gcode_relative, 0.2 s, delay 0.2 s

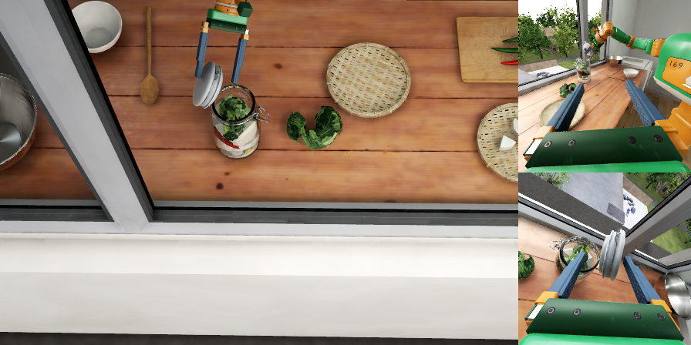R 395 -514 1088, 43 -70 -57, -59 -70 40, 73. L 408 69 1100, -23 -97 -7, -96 22 15, 80. Camera 1080 -1009 2533, -29 26 -92, 69 72 -2

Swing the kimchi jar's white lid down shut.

T1 G91 G1 X3.3 Y1.0 Z-2.0 A-1.1 B2.1 C1.4 S77.5
T2 G91 G1 X-0.2 Y0.3 Z0.0
